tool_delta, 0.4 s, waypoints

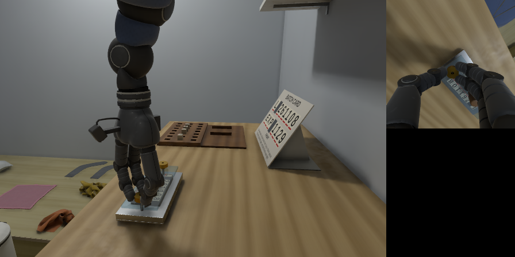R -108 258 442, 0 100 -1, -65 0 76, 15, tips 0 -18 177, 15 18 178, -15 20 178. Base. Camera 1122, 0 27 96, 100 1 0

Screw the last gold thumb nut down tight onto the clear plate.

R502502500499500590486t500509497i500494498m500494498 B500500500
